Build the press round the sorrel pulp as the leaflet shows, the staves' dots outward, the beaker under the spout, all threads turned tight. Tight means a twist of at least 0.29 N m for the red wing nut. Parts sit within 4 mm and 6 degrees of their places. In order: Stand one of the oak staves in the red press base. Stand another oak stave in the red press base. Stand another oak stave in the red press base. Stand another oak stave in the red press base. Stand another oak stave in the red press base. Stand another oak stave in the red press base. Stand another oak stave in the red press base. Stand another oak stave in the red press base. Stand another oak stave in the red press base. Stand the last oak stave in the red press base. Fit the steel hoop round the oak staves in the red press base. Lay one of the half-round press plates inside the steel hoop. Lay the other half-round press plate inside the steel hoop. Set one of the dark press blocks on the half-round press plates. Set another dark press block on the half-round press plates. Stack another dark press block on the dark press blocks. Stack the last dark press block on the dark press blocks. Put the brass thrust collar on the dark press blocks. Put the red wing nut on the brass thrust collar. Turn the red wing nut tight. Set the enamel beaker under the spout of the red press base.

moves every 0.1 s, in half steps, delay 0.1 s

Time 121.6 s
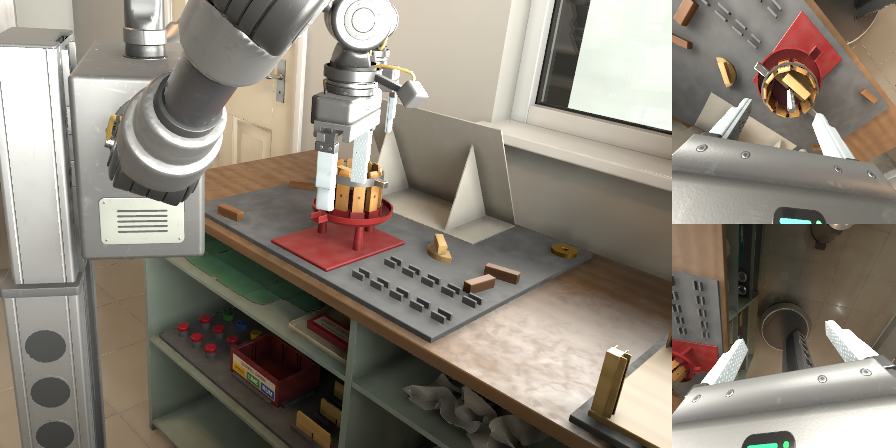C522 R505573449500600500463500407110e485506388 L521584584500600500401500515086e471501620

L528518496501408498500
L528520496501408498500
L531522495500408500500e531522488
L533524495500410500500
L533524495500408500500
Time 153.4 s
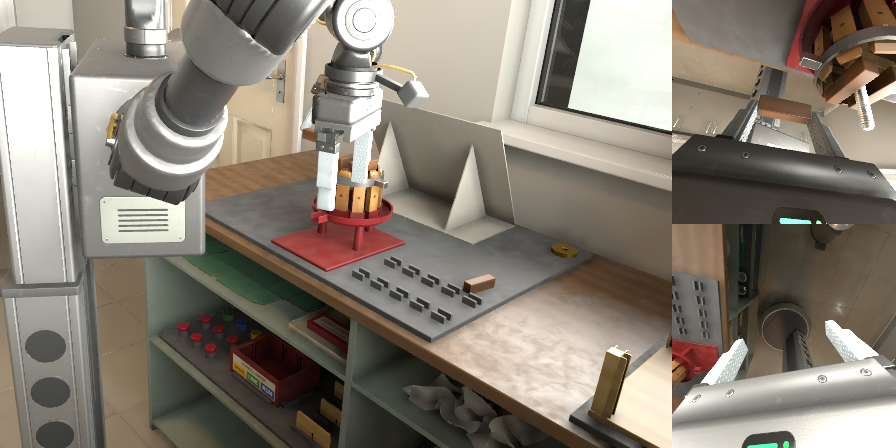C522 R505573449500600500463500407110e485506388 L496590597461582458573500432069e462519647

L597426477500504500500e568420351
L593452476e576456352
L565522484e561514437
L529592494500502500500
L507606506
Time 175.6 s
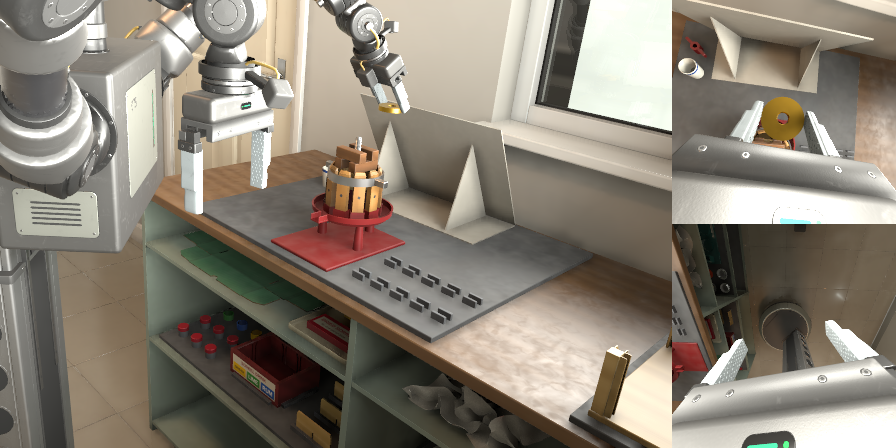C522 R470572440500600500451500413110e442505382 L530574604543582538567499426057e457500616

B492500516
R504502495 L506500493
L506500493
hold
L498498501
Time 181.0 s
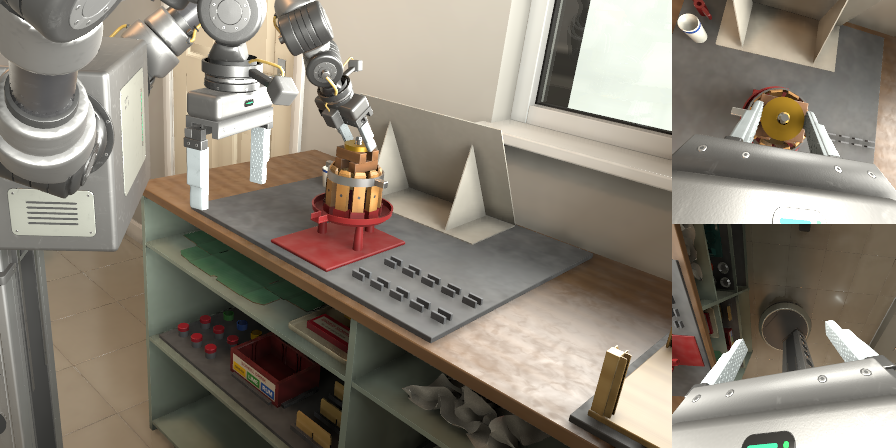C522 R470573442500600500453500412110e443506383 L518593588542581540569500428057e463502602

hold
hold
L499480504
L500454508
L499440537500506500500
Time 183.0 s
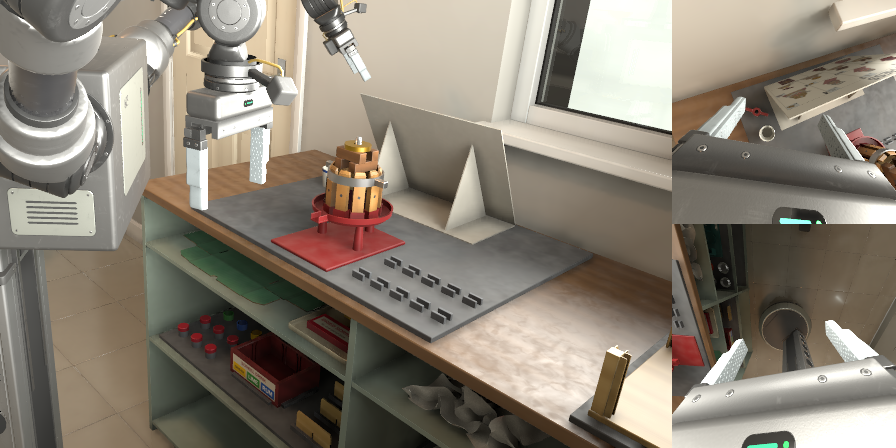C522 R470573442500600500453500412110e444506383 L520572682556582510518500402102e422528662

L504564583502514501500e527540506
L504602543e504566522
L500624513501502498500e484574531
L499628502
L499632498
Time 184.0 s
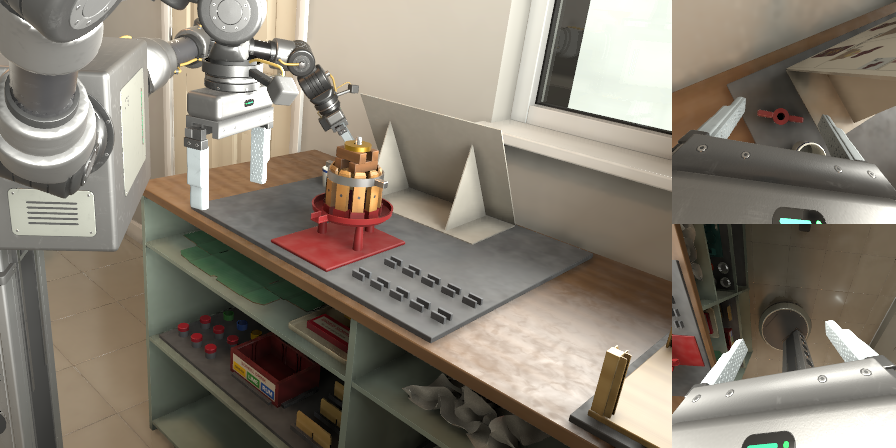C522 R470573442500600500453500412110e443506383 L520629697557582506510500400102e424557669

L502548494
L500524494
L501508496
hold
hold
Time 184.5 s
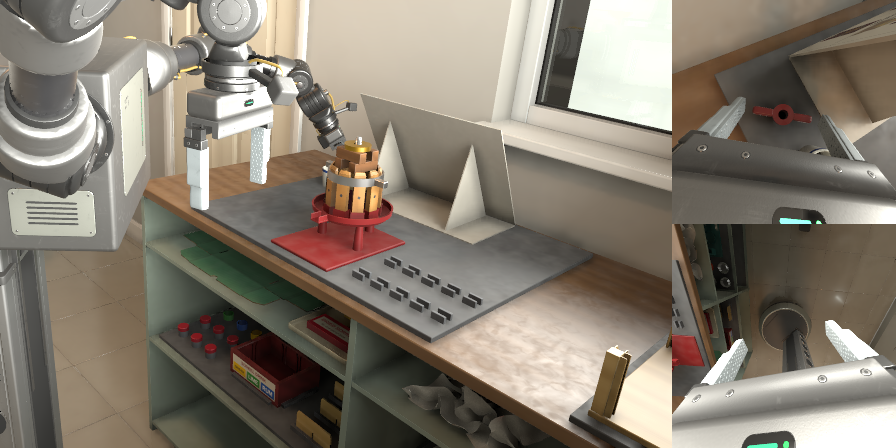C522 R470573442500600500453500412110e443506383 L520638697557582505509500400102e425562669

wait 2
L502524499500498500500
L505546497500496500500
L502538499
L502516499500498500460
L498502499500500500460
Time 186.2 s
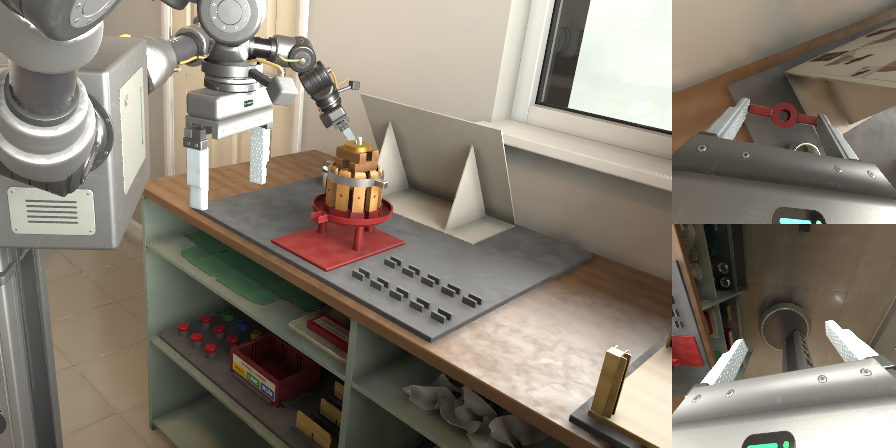C522 R470573442500600500453500412110e444505383 L521616696557582507511500401092e424551669

L501368498
L501366496e518430476
L500368492e519426470
L500380465500494500500
L498402430500488500500
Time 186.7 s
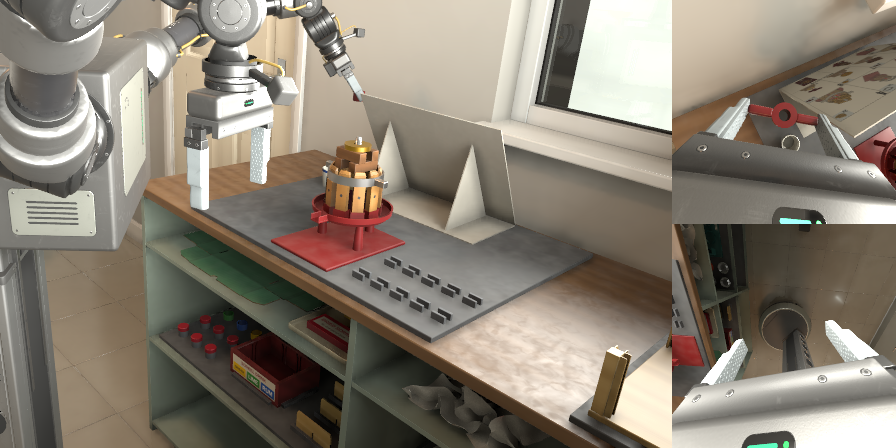C522 R470573442500600500453500412110e443506383 L521582695557582507512500401092e427535663

L496444401502484501500
L494482381500480500500
L496504374500478500500e493482496
L495510369500478500500e507468483
L496512367498480499500e523458471
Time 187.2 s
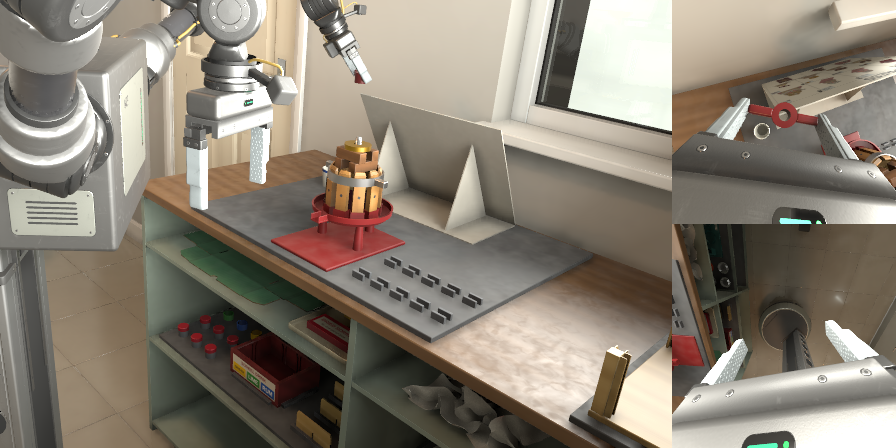C522 R470572442500600500453500412110e444506383 L520573667555582518529501404092e424528662

L494512369498480501500e537450461
L494510369499478502500e546430443
L492512372499478502500e557430429
L494510369500478500500e560424412
L493510370499480502500e563426396
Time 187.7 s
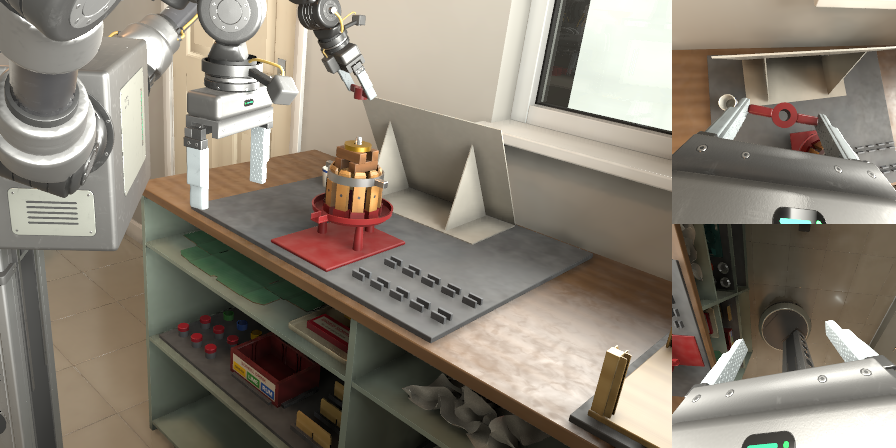C522 R470573442500600500453500412110e444506383 L519576635551582527546500411092e434516650

L493510370499480502500e562426379
L493512370500478500500e564440371
L494510375500478500500e554448364
L493512383498480499500e545460365
L495516413498484499500e534482402
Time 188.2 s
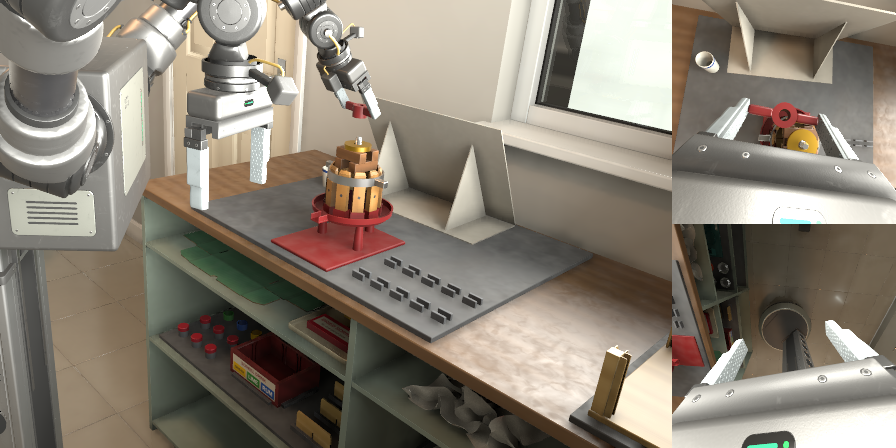C522 R470573442500600500453500412110e444505383 L517579598544582538564501423092e453496611

L496522444500490500500
L496520478
L499514496
hold
hold
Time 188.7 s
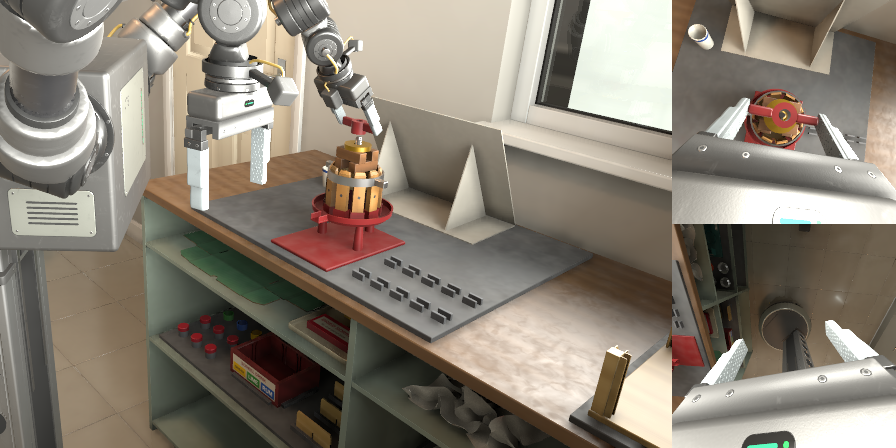C522 R470573442500600500453500412110e444506383 L517584588542582540569500428092e457497602

hold
hold
L499504502
L499508502
L500510500498500501500
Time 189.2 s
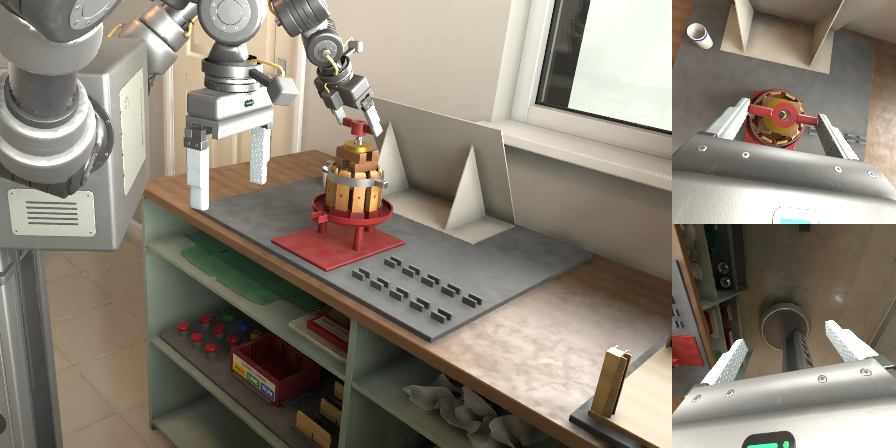C522 R470573441500600500453500412110e444506383 L517584587542582540569500428092e458497602

L500510500
L500510500
L498498499
hold
hold
hold
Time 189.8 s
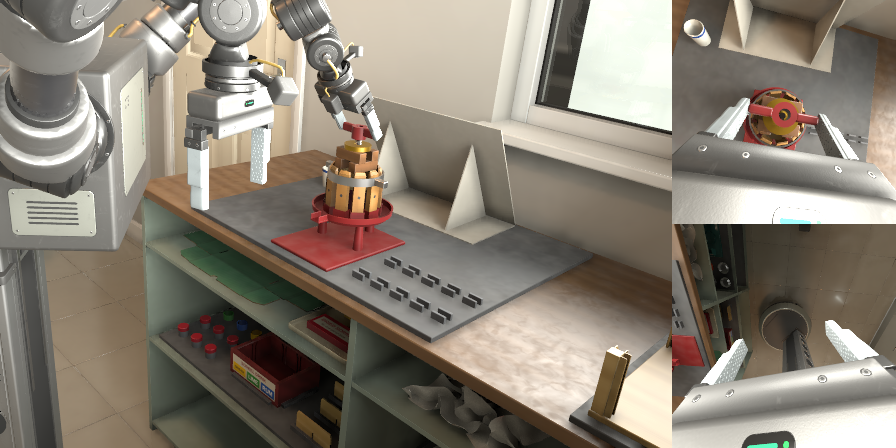C522 R470573442500600500453500412110e444506383 L517586588541582539569500428092e459498603

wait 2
L501496498500528500500
L501498498500558500500
L499498498498570499500
L499498498498570499500e456524604
L501498498499570498500
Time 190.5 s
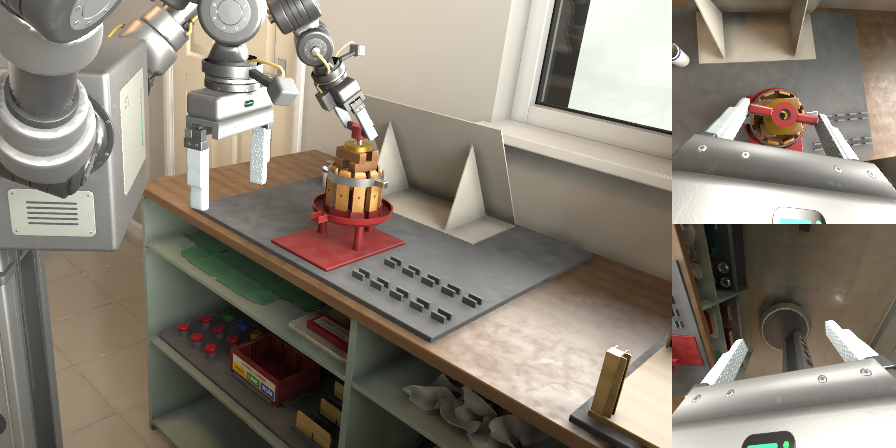C522 R470573442500600500453500412110e443506383 L517586587553582520535500406092e451501622

L499498496500570500500
L499500498500570500500e457550596
L499500498498566499500
L499498498496542499500
hold
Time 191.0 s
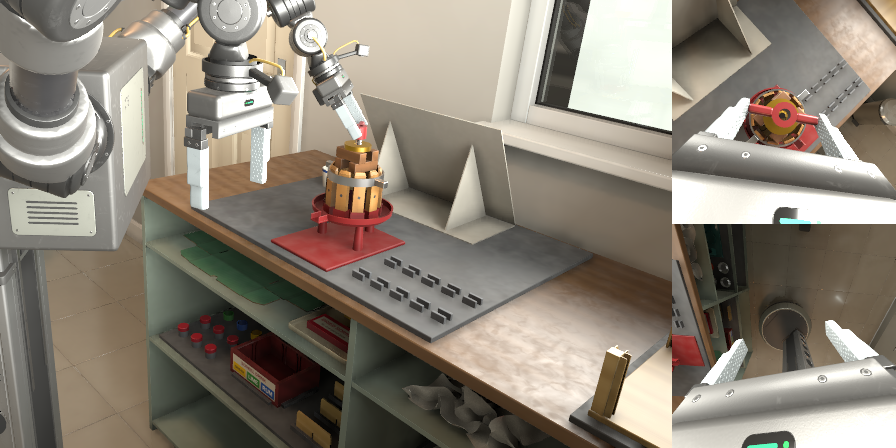C522 R470573442500600500453500412110e443506383 L517586587555582485474499403092e441513644

hold
L499498498502500501500
hold
hold
L500496500
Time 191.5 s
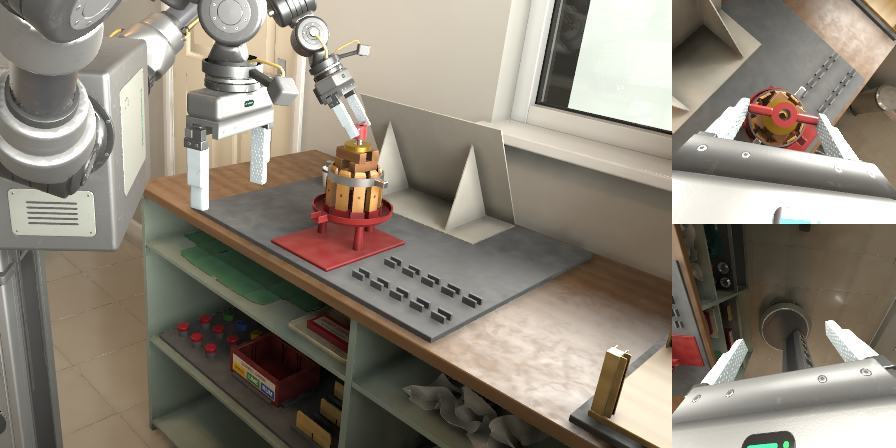C522 R470573442500600500453500412110e444506383 L517586587555582484472500404092e441513644

L500494500
L498494499
hold
hold
hold
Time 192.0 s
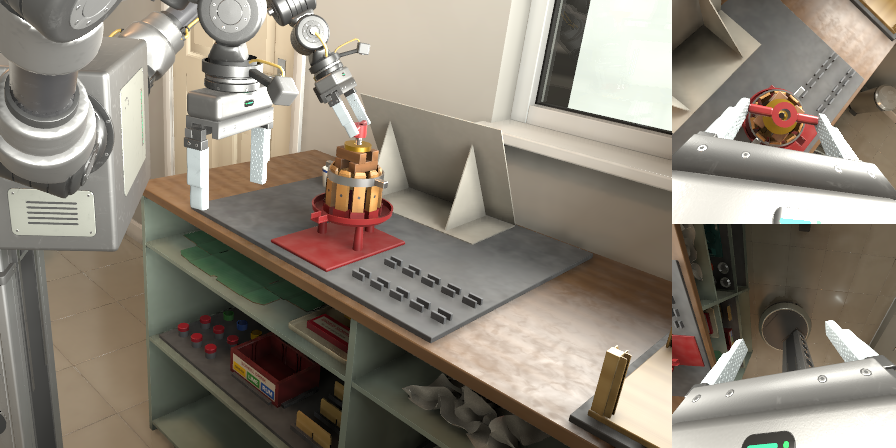C522 R470573442500600500453500412110e444506383 L517585587555582484472499404092e441513644

L502494501500488500500
L502490501500474500500
L500492500501456498500
L500496500502440499500e533448418
L502498501502430501500
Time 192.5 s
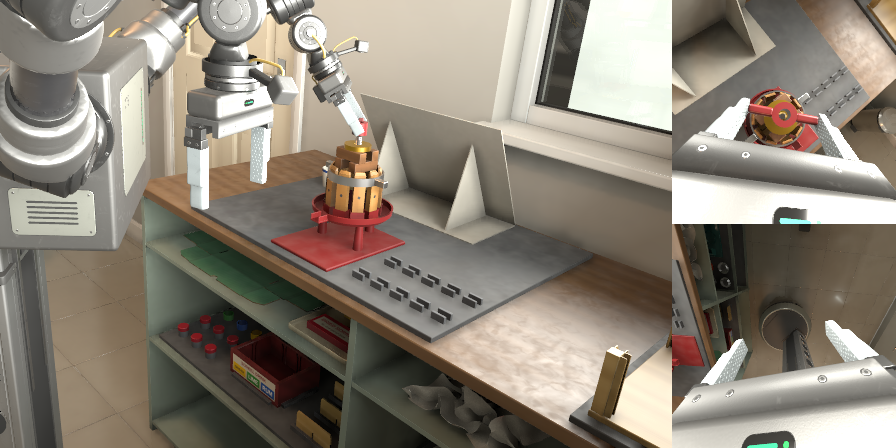C522 R470573442500600500453500412110e444506383 L517584587558582501503500400092e445506634

L499498502502426501500
L498498501500426500500e543462385
L497498503501432498500
L497498503502444499500
L496500501502458501500
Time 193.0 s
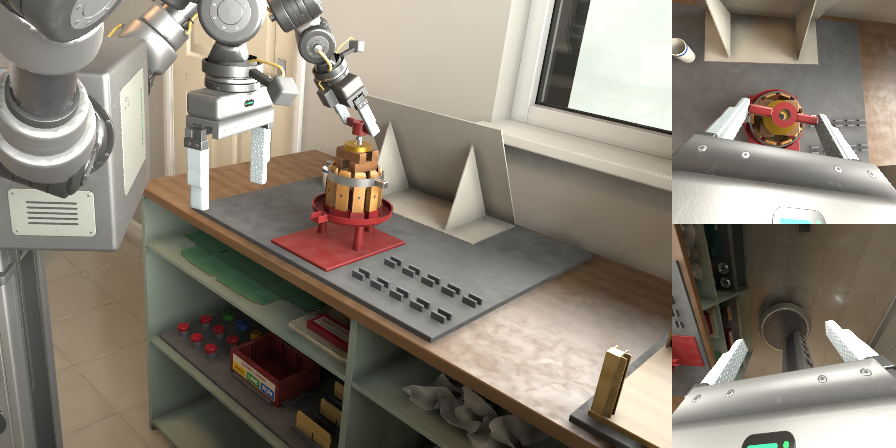C522 R470573441500600500453500412110e444506383 L517584588546581535561500421092e456497607

L498498499500476500500
L498498501
hold
hold
hold
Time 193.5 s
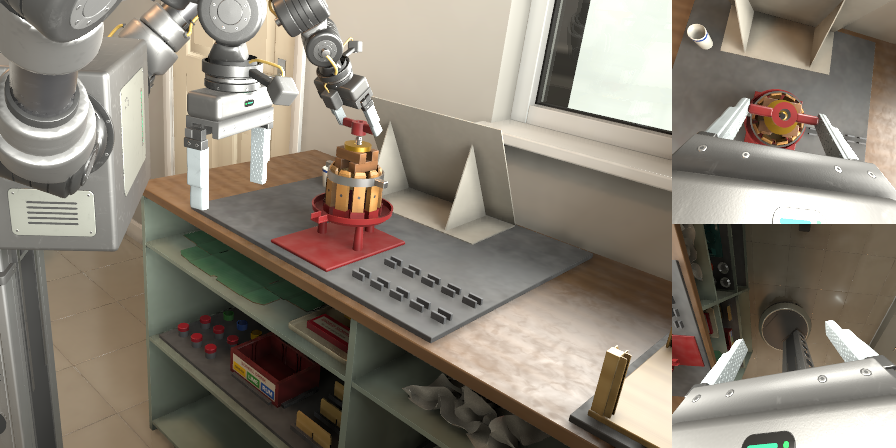C522 R470573442500600500453500412110e444506383 L517584588542582540569500428092e458497603

hold
hold
hold
L500502500
L500506500
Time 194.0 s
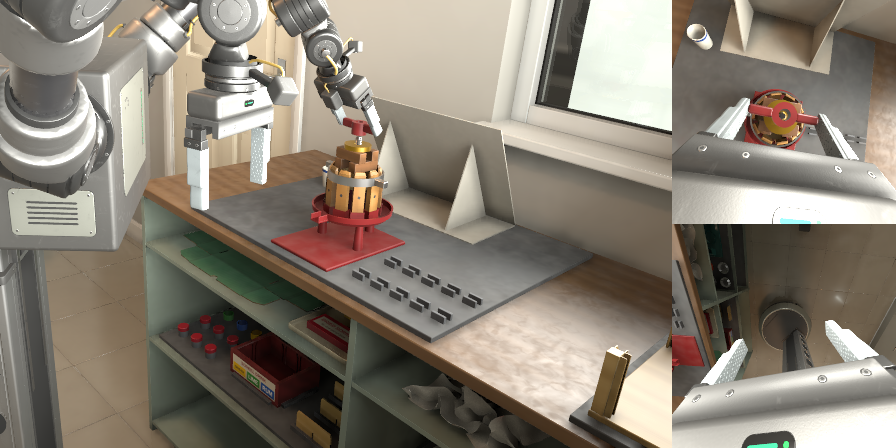C522 R470573442500600500453500412110e444506383 L517584588542582540569500427092e458497603

L501510498499500502500
L501510498
L500510500
L498510499
hold
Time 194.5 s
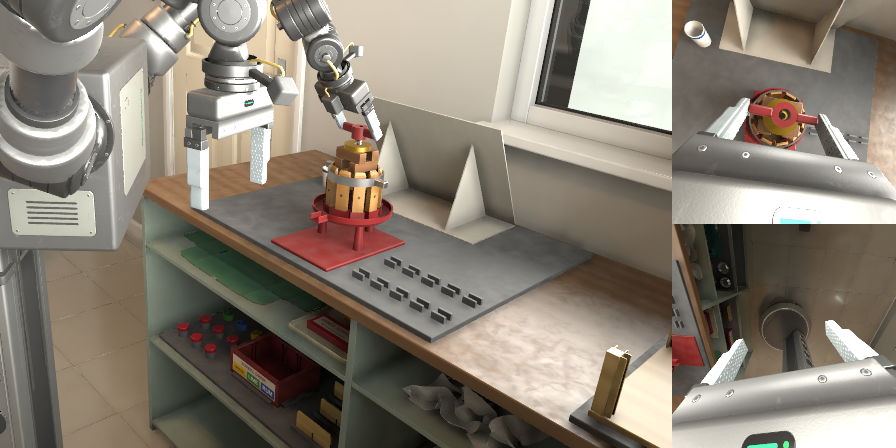C522 R470573442500600500453500412110e444506383 L517586588542582540569500427092e459499603

L500498500
hold
hold
hold
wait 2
L500498500500530500500
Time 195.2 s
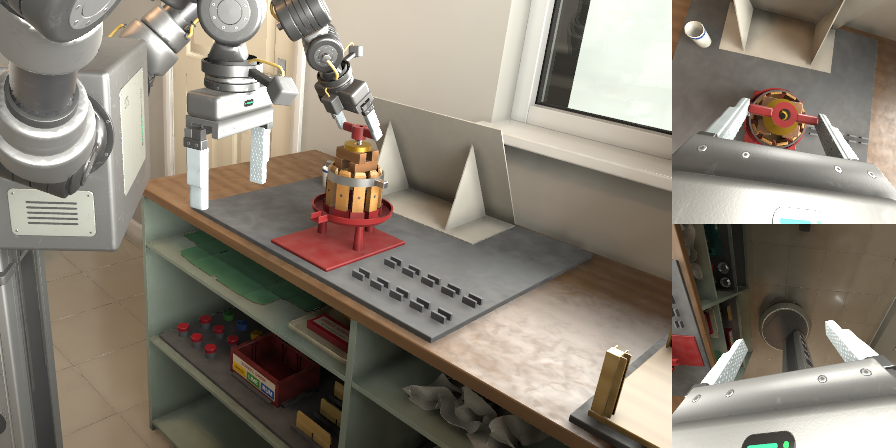C522 R470573442500600500453500412110e443506383 L517586588541582540569500427092e459499603

L501498498500558500500
L501498498500570500500
L501498498500570500500e457524602
L501498498499570502500
L501500498499570502500
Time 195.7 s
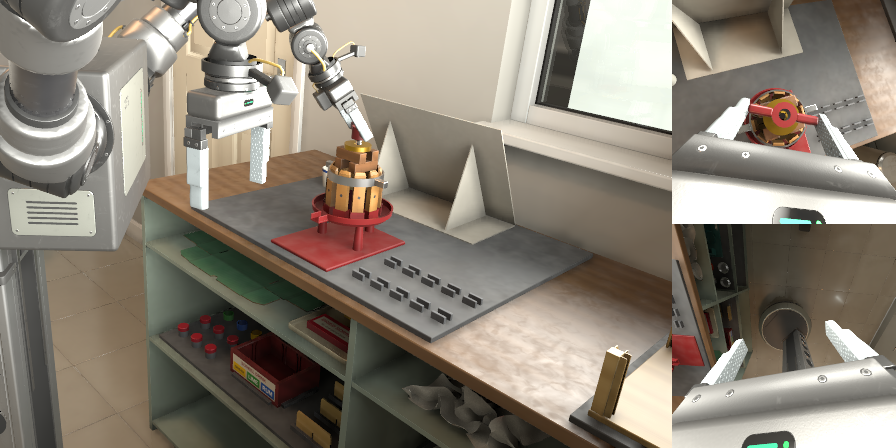C522 R470573442500600500453500412110e443506383 L517586587556582509515501401092e449504628

L499498498500570500500e457550596
L499498498498564499500
L500498500498540499500
hold
hold
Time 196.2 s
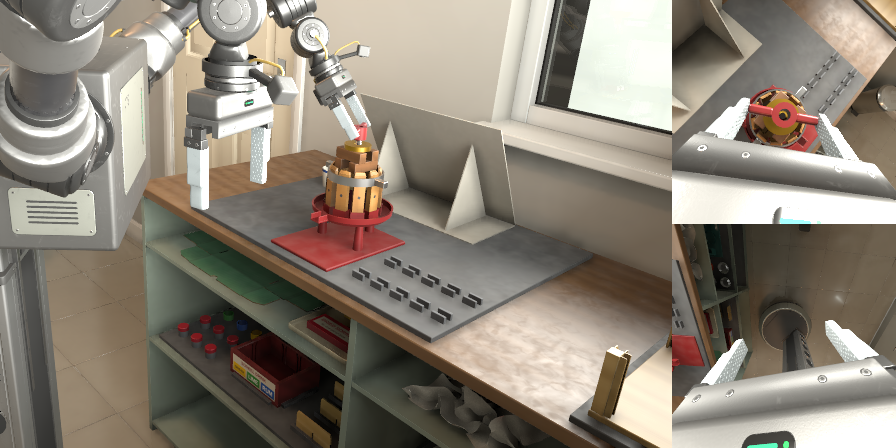C522 R470573442500600500453500412110e443506383 L517587587555582484471500404092e442514644

L500498500
L500500500500500500514
hold
hold
hold
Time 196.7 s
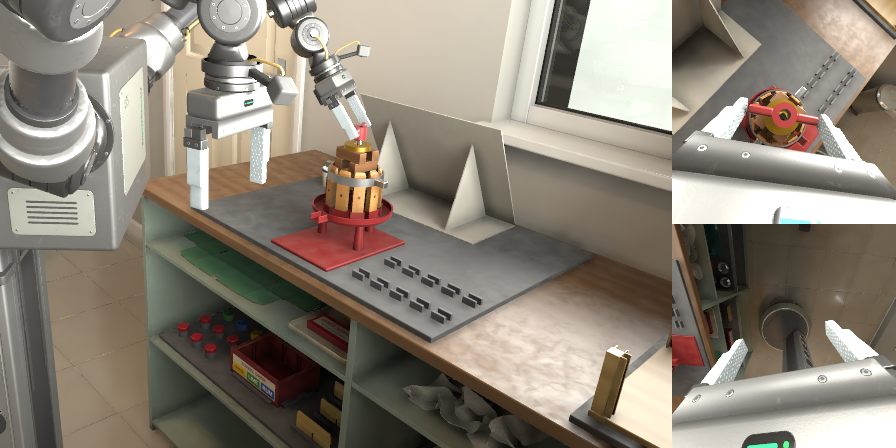C522 R470573442500600500453500412110e444505383 L517586587555582484472500404106e442514645

L500502500501500504500
L499506502509500532500
L498510501519500562500e560452405
L498508499523500576500e585458371
L502504494523500576500e599484358
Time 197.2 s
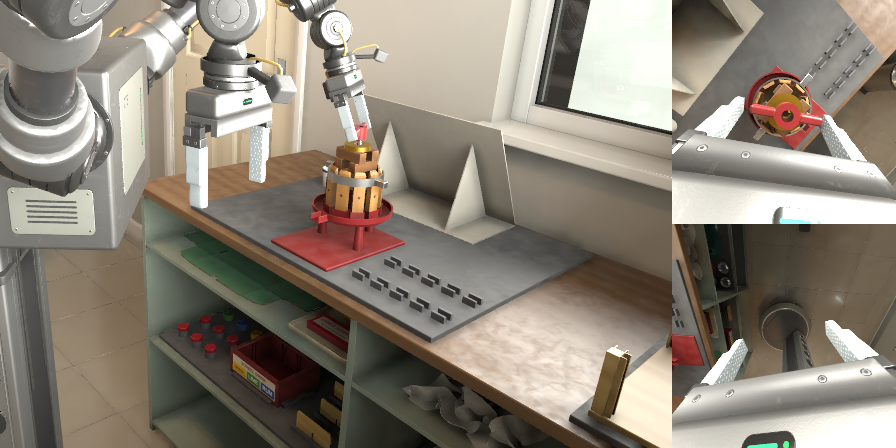C522 R470573442500600500453500412110e444505383 L517588588521598494471500404106e453507628

L530500476513500548500
L550500452505502518500
L513502422
L460500398e505488462
L434498407501502498500e490482484
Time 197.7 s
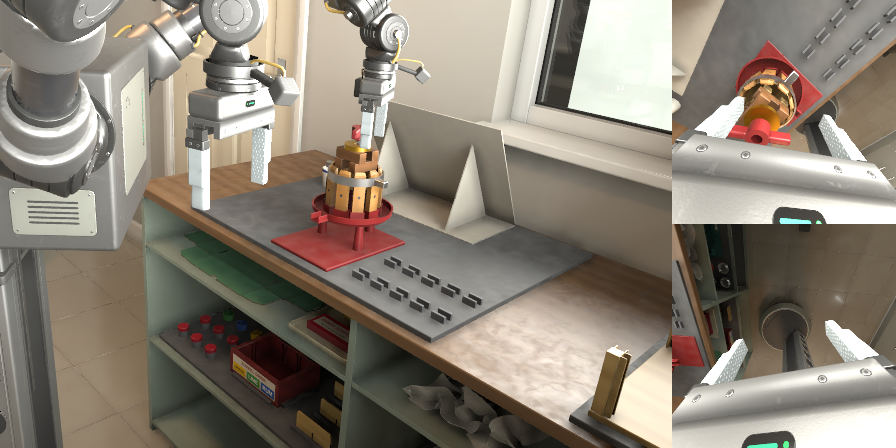C522 R470573442500600500453500412110e444505383 L520589572499600500470499405106e466507605

L433498438e485484502
L433500486
L433502530499502502500
L450502562
L476500579498502501500
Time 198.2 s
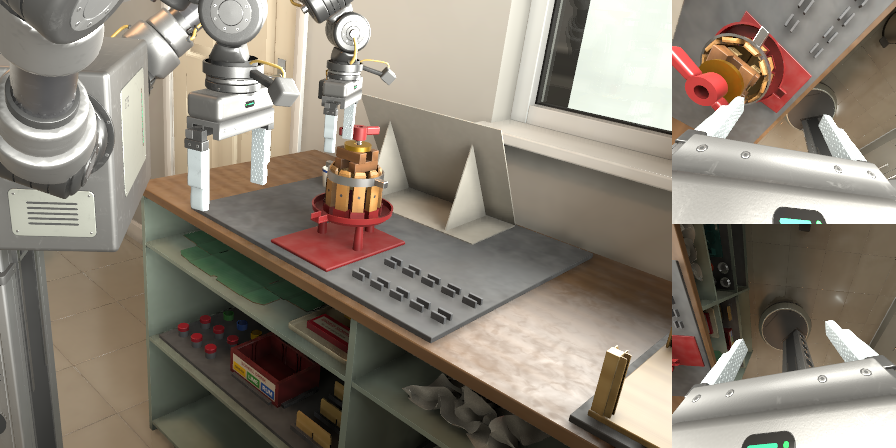C522 R470573442500600500453500412110e444506383 L503589570500600500468500405105e460505614

L512500577
L546500564500502500500
L569502533
L579502501502502501500
L569502464
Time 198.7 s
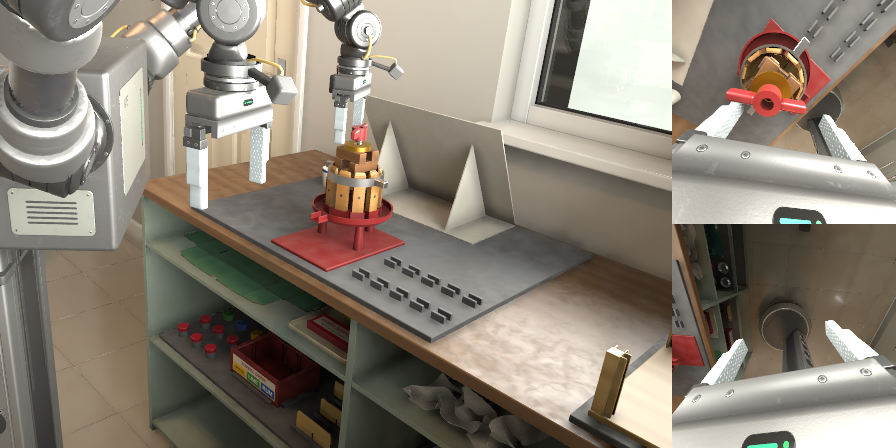C522 R470573442500600500453500412110e444506383 L515589582499600499466499406105e462508615

L548500437
L514500425501502498500e521498446
L481500425501504498500e503490468
L446500442
L426500467
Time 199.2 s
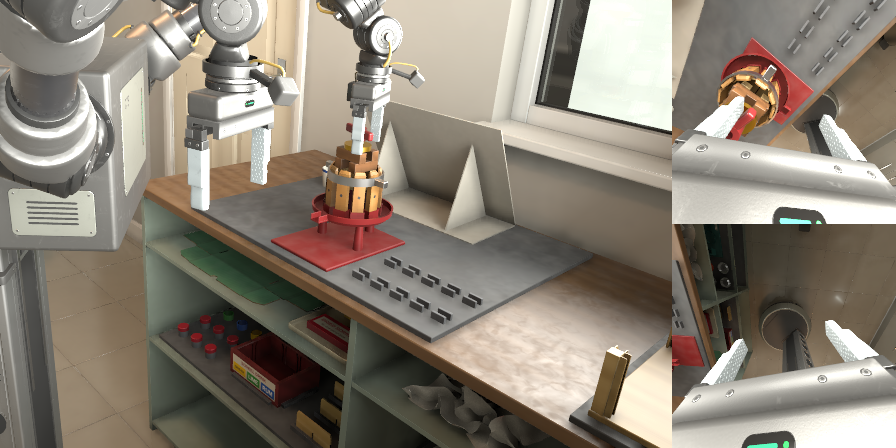C522 R470573441500600500453500412110e444506383 L516589565500600500465500406106e466507604

L423500506498502499500
L428500537
L453500565499502502500
L485500579499502502500
L521502575499502502500
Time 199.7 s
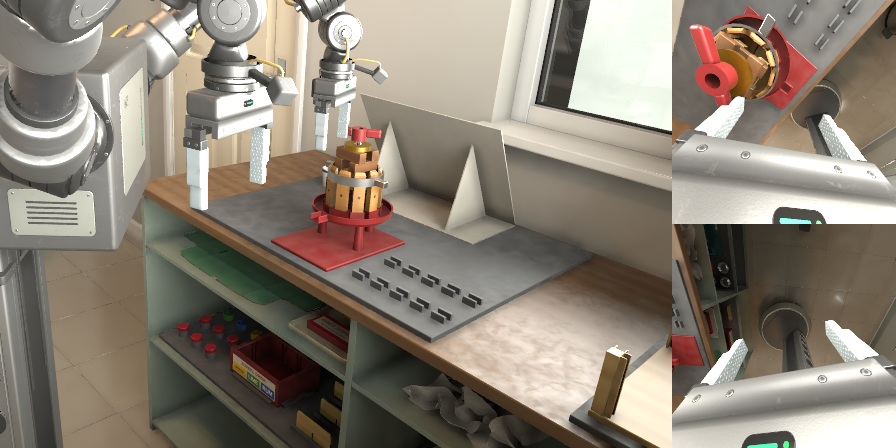C522 R470573442500600500453500412110e444506383 L502589573500600500463500407105e460506616

L551502559502502501500
L566502522502502501500e522502469
L568502489
L543500482
L515500492
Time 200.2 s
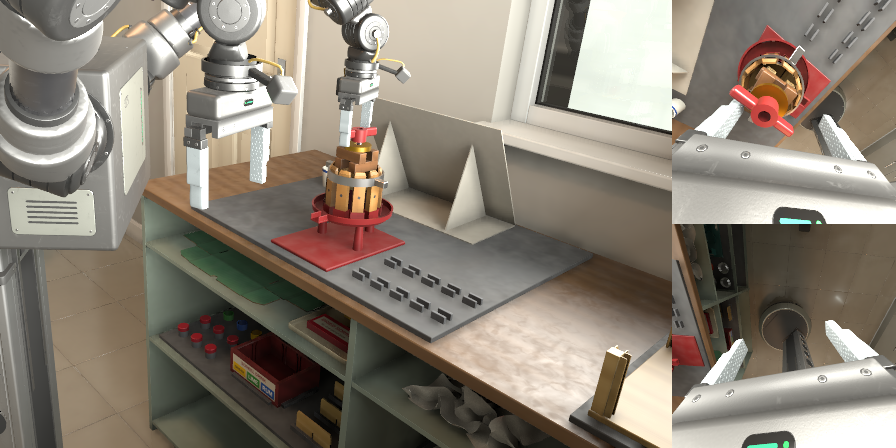C522 R470573442500600500453500412110e444505383 L515590581499600500461499408105e462508615

hold
hold
hold
hold
hold
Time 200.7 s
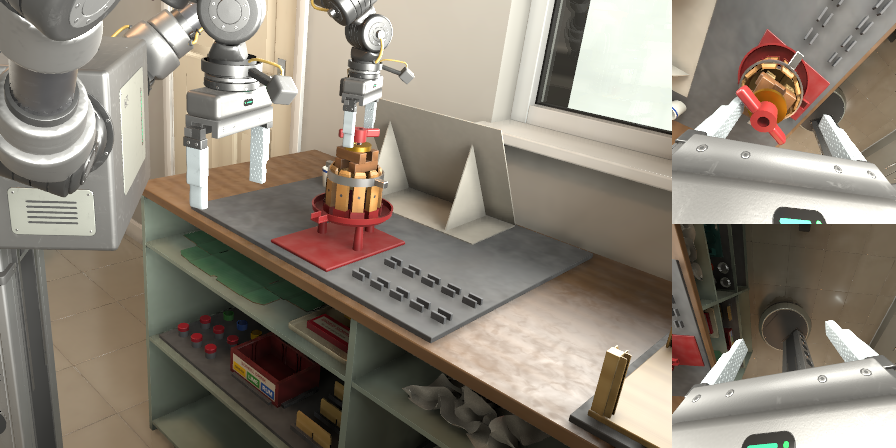C522 R470573442500600500453500412110e444506383 L516590581500600500461500408106e463508614

L501500498
hold
hold
hold
hold
L520500475500502500500
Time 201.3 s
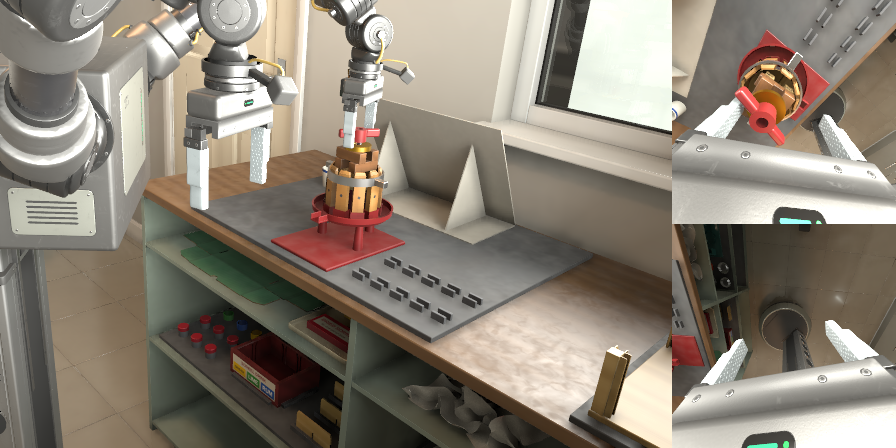C522 R470573442500600500453500412110e444506383 L516590580500600500461500408106e463508613

L535500448
L515500429501502498500
L478500427501504498500
L443500445
L423500477
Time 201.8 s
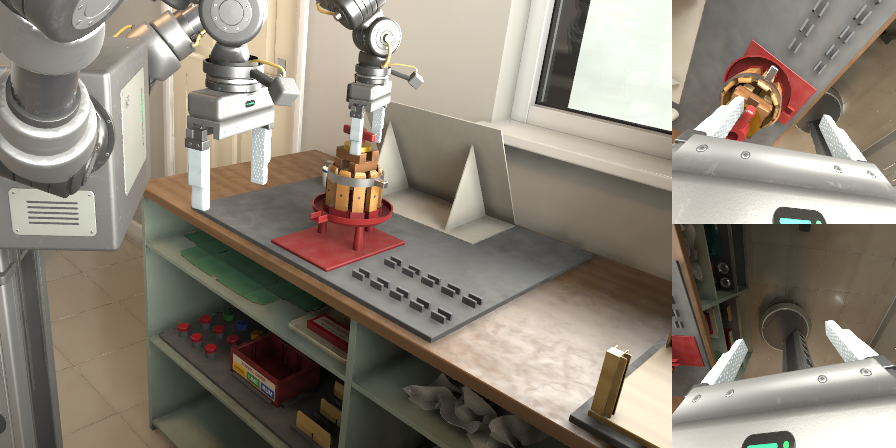C522 R470573441500600500453500412110e444505383 L518590567500600500460500409106e467508605

L421500514499502502500
L432500544499502502500
L463500568e460496565
L491500579499502502500e467500555
L526500573e487506529
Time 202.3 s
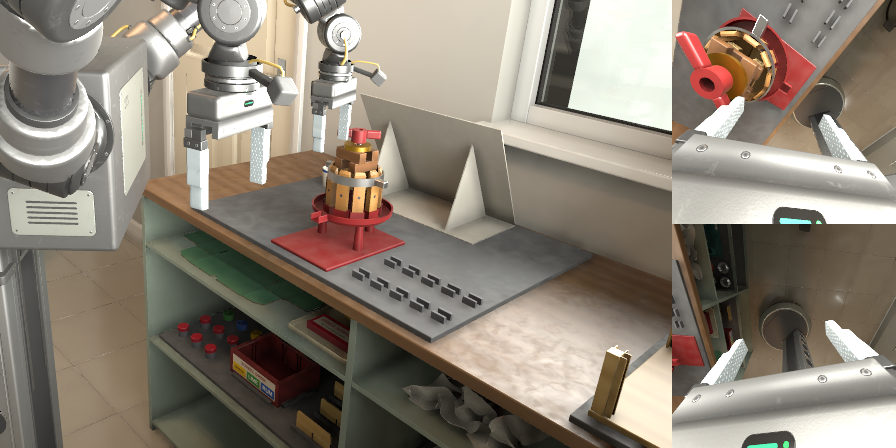C522 R470573441500600500453500412110e443506383 L501590574501600500458500409105e458507620

L556502557500502500500e508508500
L575502522
L577502486
L562502452502502501500
L538502430
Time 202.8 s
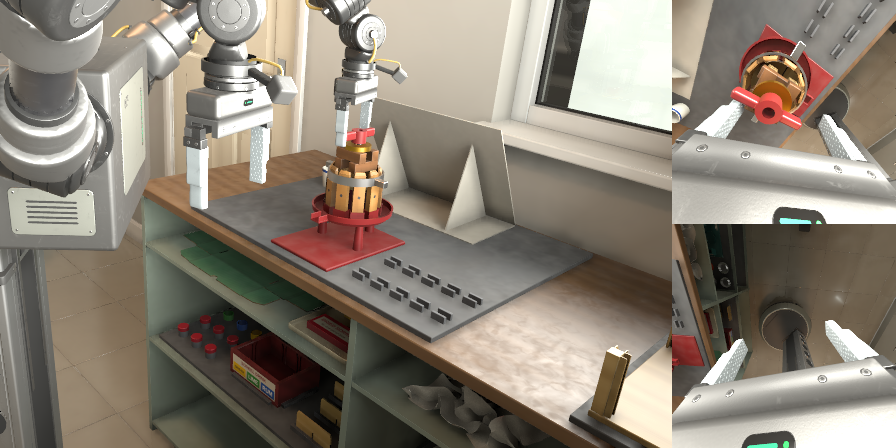C522 R470573442500600500453500412110e444506383 L515590582500600499456499410105e462509616

L501500421501502498500
L467500429
L439498454499504498500
L422498483
L421500518
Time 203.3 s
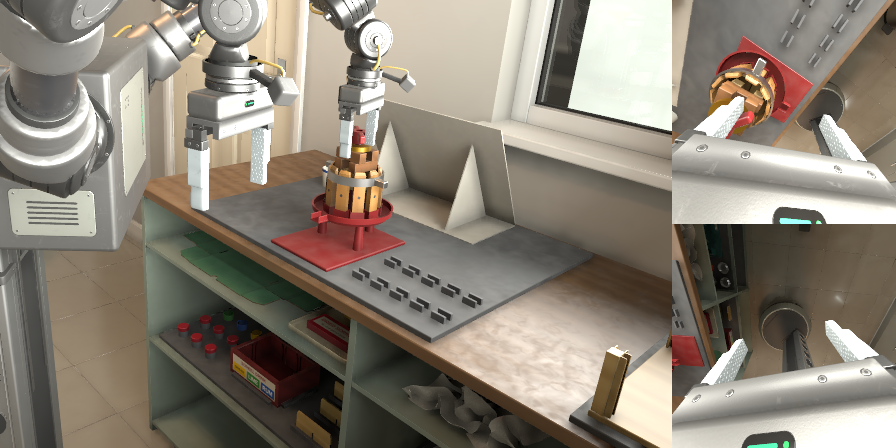C522 R470573441500600500453500412110e444506383 L513591565500600500454500411106e467508607

L436500547499502502500
L466500571499502502500e463498560
L499502579499502502500e470502550
L535502571499502502500e491506524
L560502549
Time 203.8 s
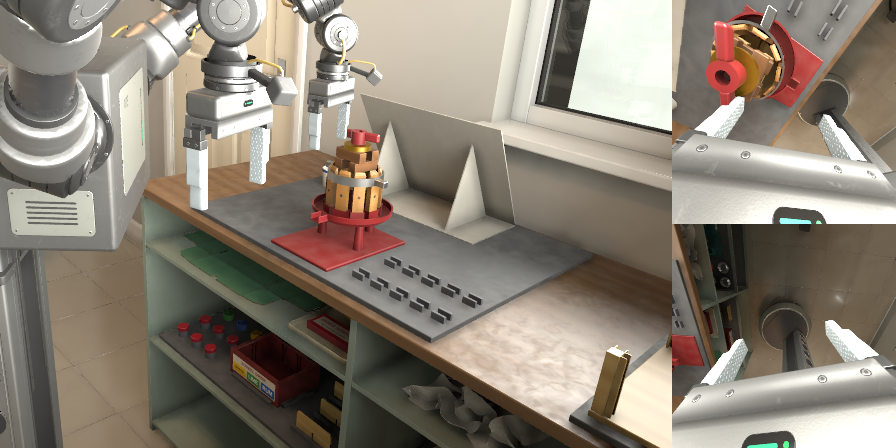C522 R470573442500600500453500412110e443506383 L501591577500600500452500412105e458508622

L570502509502502501500
L566502476
L539500474501502498500
L514500489
hold
